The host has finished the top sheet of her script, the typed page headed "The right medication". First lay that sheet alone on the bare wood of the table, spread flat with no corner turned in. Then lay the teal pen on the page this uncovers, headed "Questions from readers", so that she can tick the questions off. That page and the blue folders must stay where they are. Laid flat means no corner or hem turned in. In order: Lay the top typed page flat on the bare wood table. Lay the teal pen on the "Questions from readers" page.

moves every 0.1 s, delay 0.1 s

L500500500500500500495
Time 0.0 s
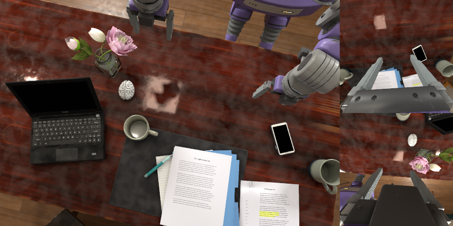C581 R490659330500600500402500522080e559592407 L578682289500600500598500478080e636599373

L495502498499503499500
L487506494497508498492
L479509490496513497500
L474511487495516497492
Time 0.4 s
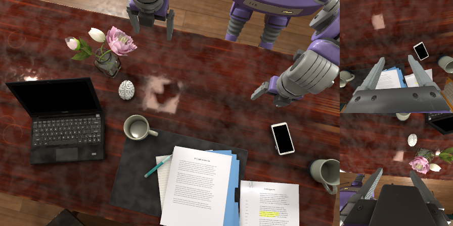C581 R490659330500600500402500522080e559592407 L573684287503600496594496467067e633601371

L472512486494517497500
L472513487494518496493
L473513487494518496500
L472513486494518497492
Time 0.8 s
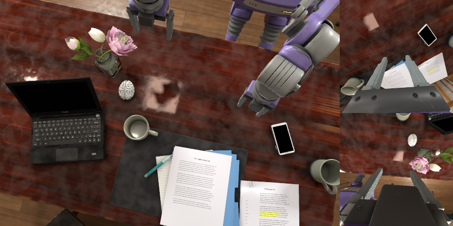C581 R490659330500600500402500522080e559592408 L561690281506599487582488444052e625607366

L472513486494517497500
L472513486494517496493
L473514486494518496500
L473514486494518497493
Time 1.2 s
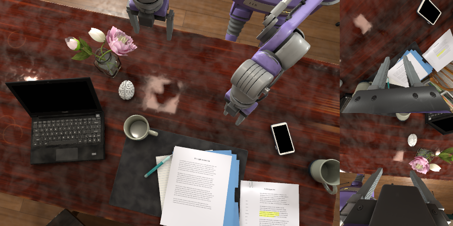C581 R490659330500600500402500522080e559592408 L549696275507597477564478426037e617614362

L473515486494517497500
L473515486494517496500
L473516486494518496500
L474517486494518497500
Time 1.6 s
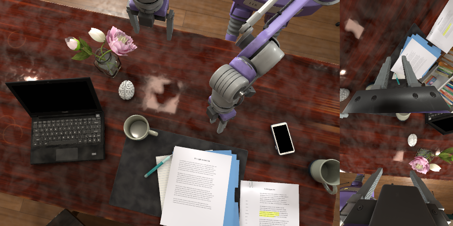C581 R490659330500600500402500522080e559592408 L537702268505594467541468415030e609623358

L474517486494518497500
L475518485494517497497
L476519485494517496500
L477520486494518496500
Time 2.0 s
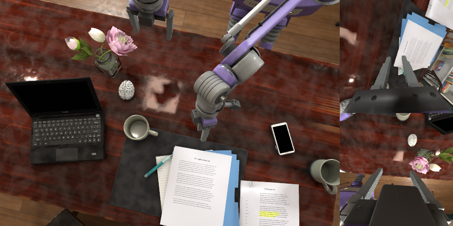C581 R490659330500600500402500522080e559592408 L528709263501591460519460410030e604630356

L479522486494518497500
L483524487494517497500
L488522488495514497500
L492518491496511498500
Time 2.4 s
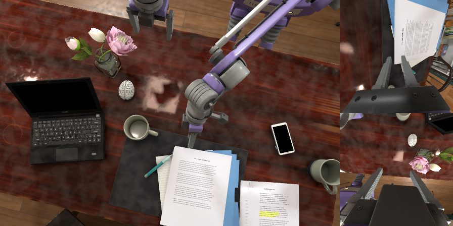C581 R490659330500600500402500522080e559592407 L519720256494588452491452413027e599641353

L496511495498507499500
L499504498499503500500
hold
hold
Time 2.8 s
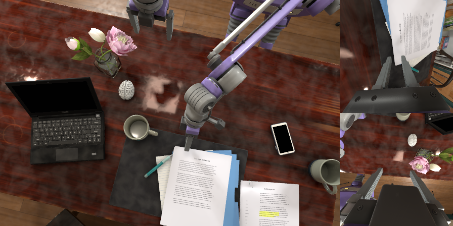C581 R490659330500600500402500522080e559592407 L518723255491587451485450415027e599643353

L500507497
L499514494
L499515494
L499512496
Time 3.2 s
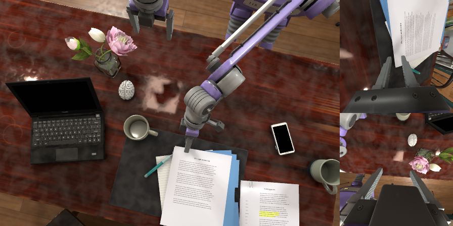C581 R490659330500600500402500522080e559592407 L518727253491587451485450415027e598647351

L500508498
L500506499
hold
hold
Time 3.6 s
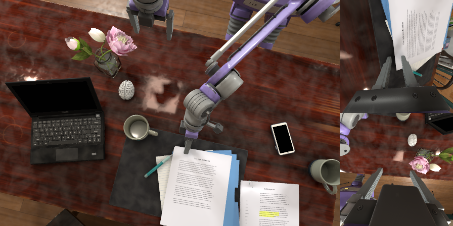C581 R490659330500600500402500522080e559592407 L518730253491586451485450415027e597649351

hold
L500502500
L500503500
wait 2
L500500500
L500498499
L499498496
L499499493
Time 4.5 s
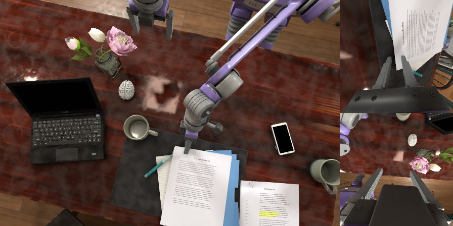C581 R490659330500600500402500522080e559592407 L518730252491587451485450415027e597649351

L499500493
L499500496
L499498498
L499495499499500500500
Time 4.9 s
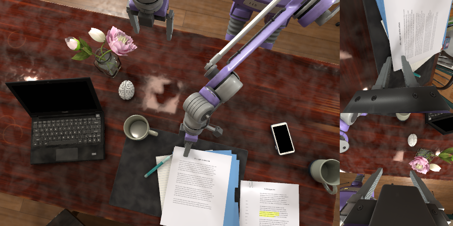C581 R490659330500600500402500522080e559592407 L517730250491587451485450415027e597652350

L500494499492500501500
L500494499485500503500
L500494499481500504500
L500494499480500503500
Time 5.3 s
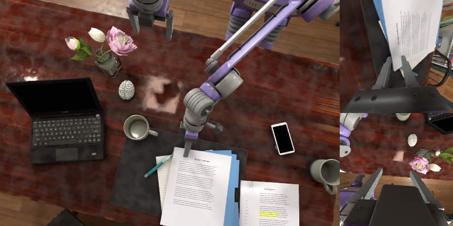C581 R490659330500600500402500522080e559592407 L517727249489578438487437423027e598644353

L499495499481500503500
L499495499481500503500
L500496499481500503500
L500497499481500504500
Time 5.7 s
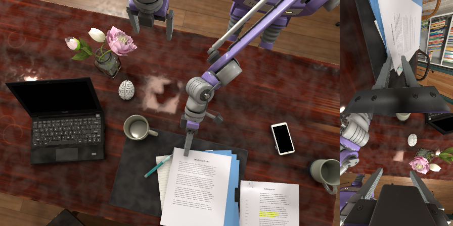C581 R490659330500600500402500522080e559592407 L517725249486559421490420441027e597642355

L500498499481500504500
L499498499482500503500
L499499495488500502500
L499500491
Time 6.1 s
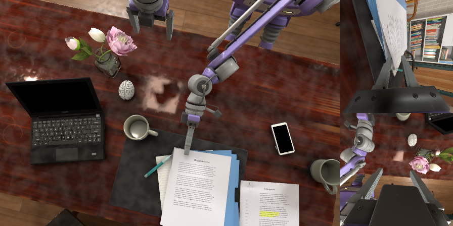C581 R490659330500600500402500522080e559592407 L517724248483532407494405468027e594648355

hold
L500500498
hold
L500500500500500500473
hold
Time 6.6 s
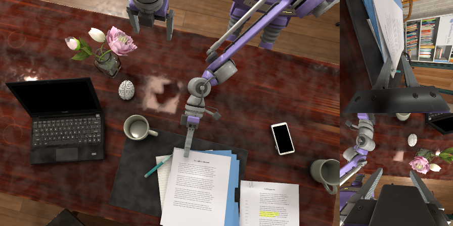C581 R490659330500600500402500522080e559592407 L517724246483531406495405470027e594649354

hold
hold
hold
hold
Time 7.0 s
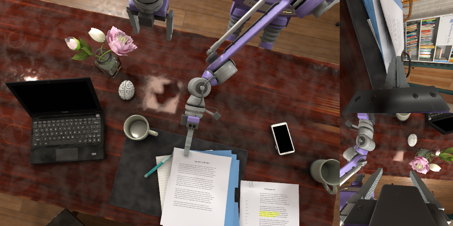C581 R490659330500600500402500522080e559592407 L517724246483531406495405470001e594649354

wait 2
L507495507503501499500
L515490515506503499500
L526486523508506498500
L533484529510508497500
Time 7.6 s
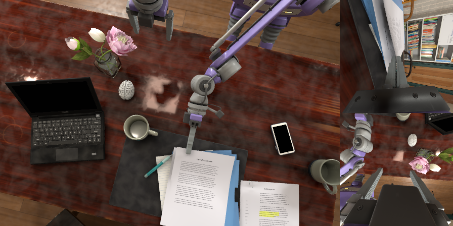C581 R490659330500600500402500522080e559592407 L521721250481536409493407465001e599637356

L538485531511510497500
L540488532511511497500
L542491533511513496500
L542492533511514495500
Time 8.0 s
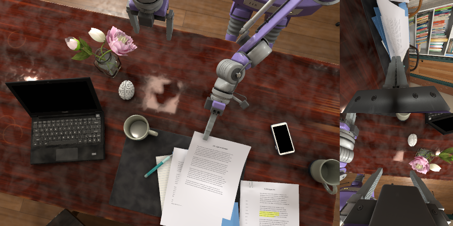C581 R490659330500600500402500522080e559592407 L535716263471549418484413454001e610620360

L540494534510515495500
L537497536509515495500
L532498538509516494500
L528500541508517494500
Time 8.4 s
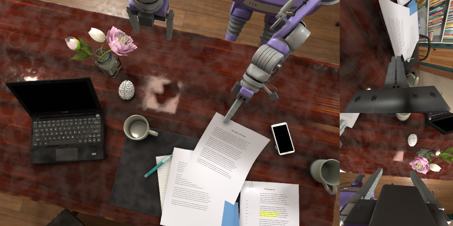C581 R490659330500600500402500522080e559592407 L554713280458564436465423447001e630603370

L524502545506518495500
L522505547505518495500
L523508547504519495500
L524510546504519496500
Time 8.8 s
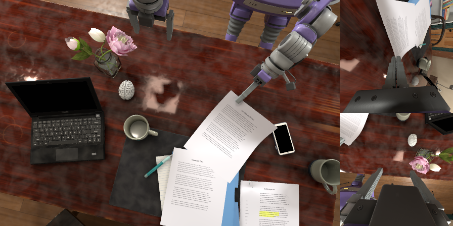C581 R490659330500600500402500522080e559592407 L565714299448572454446431452001e639596378

L526513545503519497500
L528516544501519498500
L530519541500519499500
L530520537501518499500
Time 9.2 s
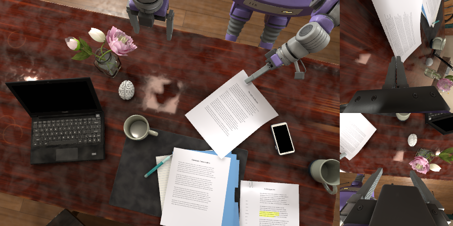C581 R490659330500600500402500522080e559592407 L575719317441575469433434465001e642595380

L526518528501515499500
L520514520500511499500
L511508510
L504503504
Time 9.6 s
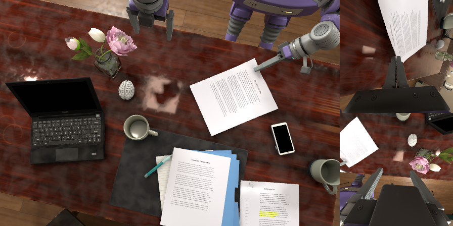C581 R490659330500600500402500522080e559592407 L586727330436575483427434482001e642598373

L501501501501501499500
L500500500
hold
hold
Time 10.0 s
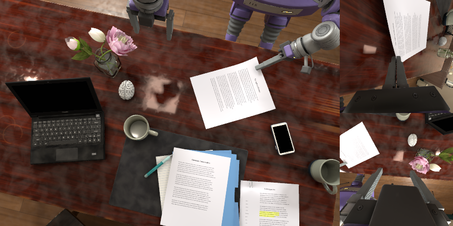C581 R490659330500600500402500522080e559592407 L587727331437576484427435482001e642598373

L500500500500500500521
hold
hold
hold
hold
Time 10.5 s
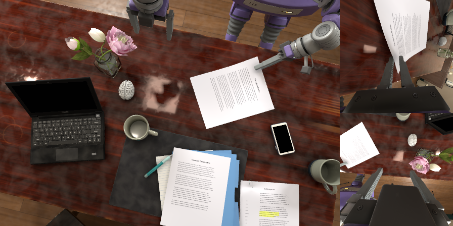C581 R490659330500600500402500522080e559592407 L587727331437576484427435482022e642598373

hold
L503500500
L511498502
L519492504500499500500
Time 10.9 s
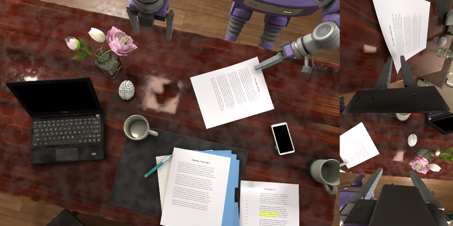C581 R490659330500600500402500522080e559592407 L589727331437576484426435482022e643597374

L523481505500495501500
L521471505500492500500
L515463503500491500500
L510459501500491500500
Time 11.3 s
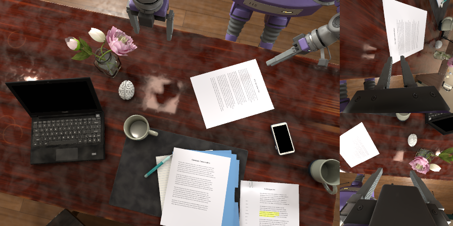C581 R490659330500600500402500522080e559592407 L597717333438576480428435476022e650592387

L505470500499493500500
L502487500
hold
hold
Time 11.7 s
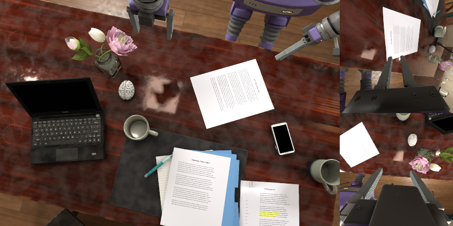C581 R490659330500600500402500522080e559592407 L599707333440576474430435471022e658589412

hold
hold
R500503487498502501496
R501507472497504502489
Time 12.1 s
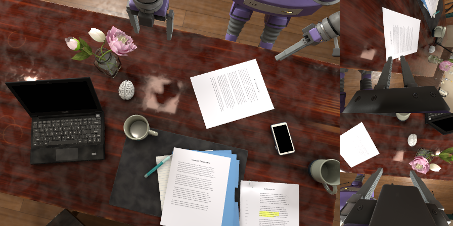C581 R490659329500600500403500523080e559592407 L599707333440576474430434471022e657589412

R501512459496506503500
R501514451494507503486
R501515448493507503500
R501515449494508504493
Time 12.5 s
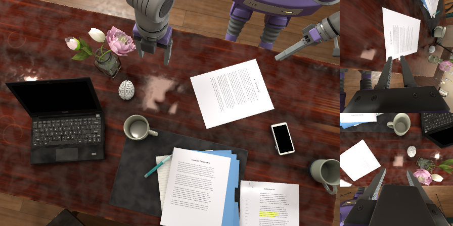C581 R490665308495600492406498533062e554596398 L599707333440576474430435471022e657589412

R501517449494508504500
R501518449493507503493
R501519450493507503500
R501520451493508504493
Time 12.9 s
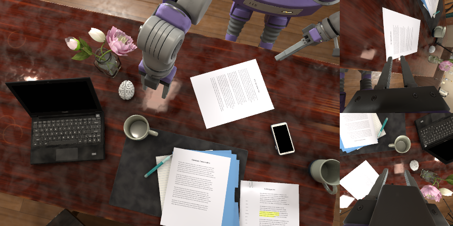C581 R491671289489598485409497542048e550601389 L599707333440576474430435471022e657589412

R500521451493508504500
R500523451494508504495
R500526453494507504500
R501528455493507504500
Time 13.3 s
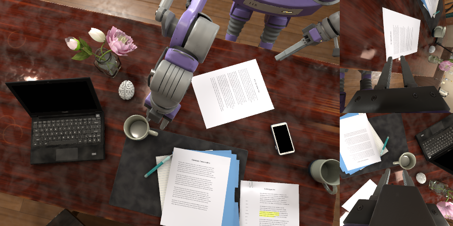C581 R491681267481596478415496553036e547610377 L599707333440576474430435471022e657589412

R501529457493508503500
R501532459494508503500
R500536462494507504500
R500540466493507504500
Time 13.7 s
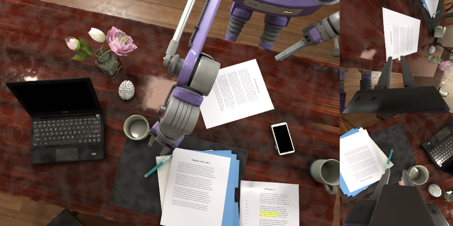C581 R492695249474592472422497563036e545622365 L599707333440576474430435471022e657589412

R499542474493507504500
R500543481494507503500
R499537488495506503500
R499528494497504502500
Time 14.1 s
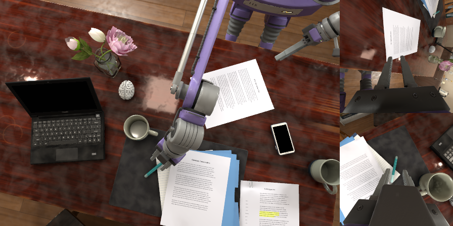C581 R491715238465587466430500572036e546636355 L599707333440576474430435471022e657589412

R500514499498502501500
R500504500
hold
hold
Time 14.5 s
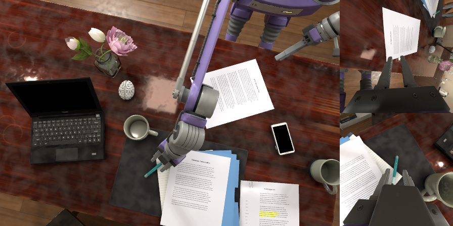C581 R491718238463586465432500573036e546637355 L599707333440576474430434471022e657589412

R501512498501502500500
R501524496500504500500
R500526496500504500500
R499520499500503500500
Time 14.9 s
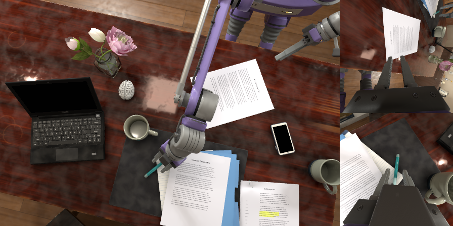C581 R492726236462587467435500576036e546643352 L599707333440576474430435471022e657589412

R500513500
R500508501500501500500 L500500501
R500504500
R500502500
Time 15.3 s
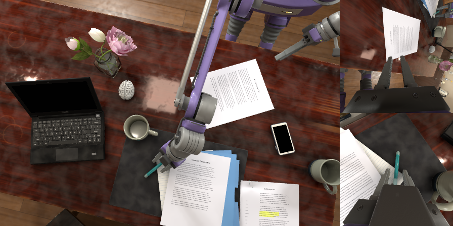C581 R492730237461587468436500577036e546645351 L599707333440576474430434471022e657589412

hold
R500500500500500500464
hold
hold
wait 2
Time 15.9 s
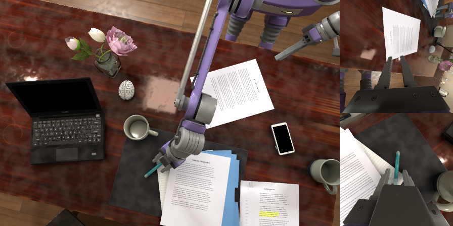C581 R492730236461587468436500577036e546645351 L599707333440576474430434471022e658589412

hold
hold
hold
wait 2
R503490499
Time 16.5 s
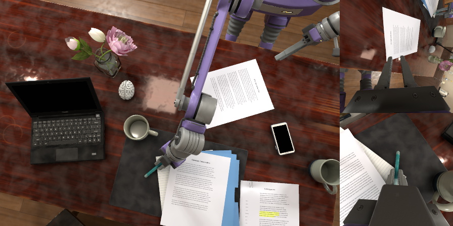C581 R492730236461587468436500577011e546645351 L599707333440576474430434471022e658589412

R508481497
R520477493 L500500500
R531479488
R542485484
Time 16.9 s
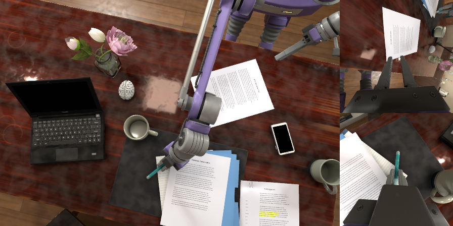C581 R498723234462587468436500577011e549642351 L599707333440576474430434471022e657589412

R547493481
R546503481
R541512484
R530518488
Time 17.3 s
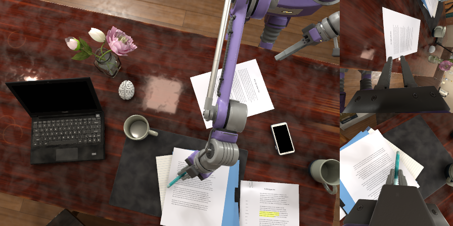C581 R517721227461587468436500577011e557648347 L599707333440576474430435471022e657589412

R519519493
R509515497
R503510499
R500505500
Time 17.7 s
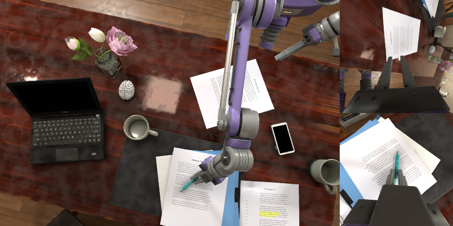C581 R524728224461586468436500577011e559653346 L599707333440576474430435471022e657589412

R500502500
hold
hold
R500500500500500500526
hold
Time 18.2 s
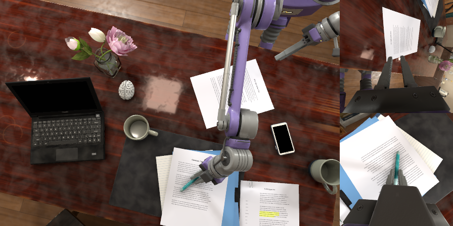C581 R524729224461587468436500577011e559654345 L599707333440576474430434471022e657589412

hold
hold
hold
hold
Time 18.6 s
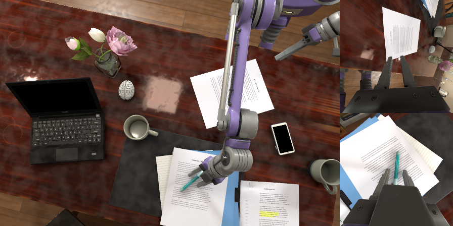C581 R524729224461587468436500577037e559654345 L599707333440576474430434471022e657589412

R500498500
R500490501
R499481502
R498470506
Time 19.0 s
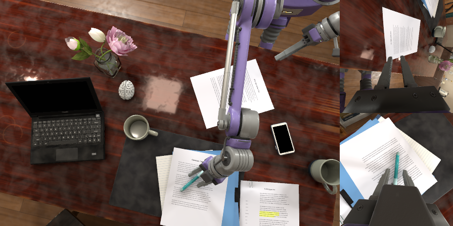C581 R524726224461587468436500577037e559653346 L599707333440576474430435471022e657589412

R496463511
R495461518
R493462523
R492465526
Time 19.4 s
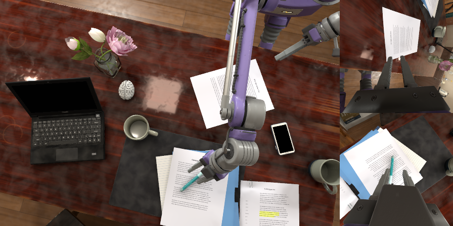C581 R522711230461587468436500577037e559639351 L599707333440576474430434471022e657589412

R492468528
R493475526
R494481521
R496490512
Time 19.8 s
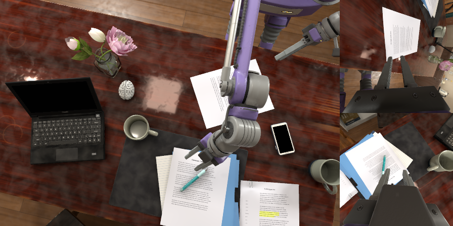C581 R519697242462586468436500577037e558620363 L599707333440576474430434471022e657589412

hold
hold
hold
hold
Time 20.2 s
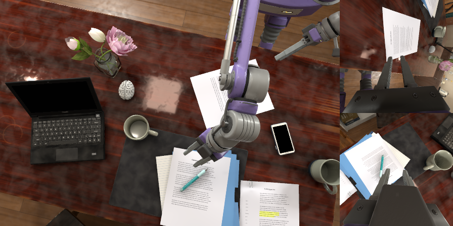C581 R518697243461587468436500577037e558619364 L599707333440576474430434471022e657589412

hold
hold
hold
hold
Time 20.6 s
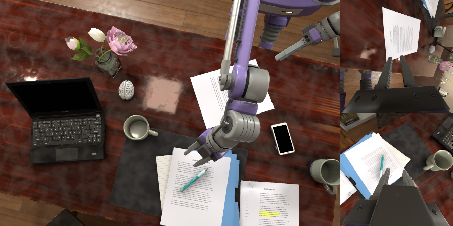C581 R518697243461587468436500577037e558619364 L599707333440576474430434471022e657589412

hold
hold
hold
hold
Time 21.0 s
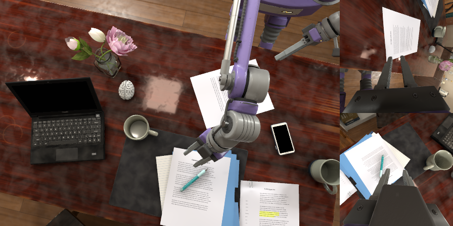C581 R518697243461587468436500577037e558619364 L599707333440576474430434471022e657589412

done
